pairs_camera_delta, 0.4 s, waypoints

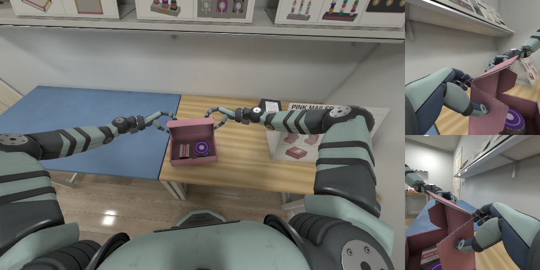R 39 -62 635, -76 58 29, -58 -81 9, 55, tips 12 4 104, 18 72 105, 4 72 105, -10 73 102. L -144 -46 624, 81 45 38, -42 89 -17, 54, tips 11 -6 105, 18 -72 105, 4 -72 105, -11 -73 102. Base. Head -6 55. Camera 674, 0 -57 -82

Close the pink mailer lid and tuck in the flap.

R: position x=+0 y=+20 z=-7 rotation rx=+10.7 ry=-0.9 rz=+0.9 grip=-4 thumb thumb_x=+2 thumb_y=+4 thumb_z=+1 index index_x=+0 index_y=+0 index_z=+0 middle middle_x=+0 middle_y=+0 middle_z=+0 ring ring_x=+0 ring_y=+0 ring_z=+0 | L: position x=+5 y=+20 z=-6 rotation rx=+10.6 ry=-0.7 rz=+0.6 grip=-2 thumb thumb_x=+3 thumb_y=-2 thumb_z=+0 index index_x=+0 index_y=-1 index_z=+0 middle middle_x=+0 middle_y=+0 middle_z=+0 ring ring_x=+0 ring_y=+0 ring_z=+0 | base forward=+0 left=+0 turn_left=+0.0
